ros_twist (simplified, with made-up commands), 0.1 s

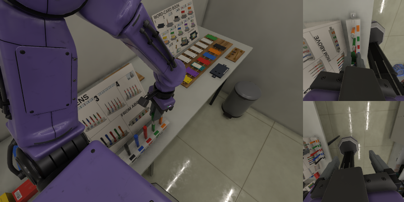R 379 -188 416, 0 0 -100, 0 -100 0, 94. L 355 204 175, -19 8 -98, -38 -93 0, 17. Base. Head 36 54. Camera 109 43 672, 48 35 -81, 59 -81 0

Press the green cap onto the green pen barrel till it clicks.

right_twist: {linear: {x: 0.000, y: 0.000, z: 0.000}, angular: {x: 0.00, y: 0.00, z: 0.00}}
right_gripper: {position: 0.094}
left_twist: {linear: {x: 0.000, y: 0.000, z: -0.024}, angular: {x: 0.00, y: 0.00, z: 0.00}}
left_gripper: {position: 0.000}
cmd_vel: {linear: {x: 0.000, y: 0.000}, angular: {z: 0.00}}
head: {pan: 0.00, tilt: 0.00}
